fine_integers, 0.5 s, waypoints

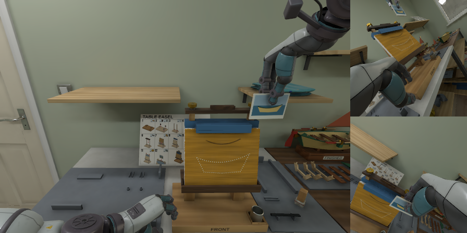R 674 -262 1290, 10 2 -99, 99 -2 10, 0, tips 22 48 153, 34 66 155, 9 68 154. L 613 34 892, 38 -37 -85, -60 60 -53, 38, tips 22 -29 154, 34 -87 155, 9 -87 155. Base. Head 0 20. Camera 242 0 1389, 94 0 -34, 0 -100 0
67379,-26167,128956,21960,21635,1295,0,2152,4801,15310,3381,6599,15527,938,6805,15392,61280,3388,89186,-10821,26080,-7422,3790,2176,-2896,15367,3405,-8704,15483,907,-8747,15460,0,0,0,7,3504

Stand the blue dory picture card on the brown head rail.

73793,-18039,133536,22034,22105,610,0,2443,6507,14707,3193,5549,15092,801,6065,15014,61283,3425,89182,-10820,26084,-7427,3776,2161,-2908,15366,3403,-8628,15483,895,-8794,15510,0,0,1,-17,3513
